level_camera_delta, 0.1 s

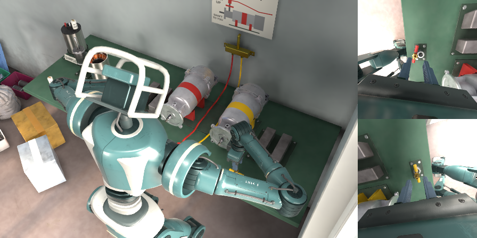R 167 1210 824, 0 100 0, -53 0 -85, 30. L -272 1208 1088, -1 100 -1, 73 1 68, 30. Base. Camera 1328, -4 75 66, 100 6 0

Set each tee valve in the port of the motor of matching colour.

R500517501 L498518497501502501500 B500500500
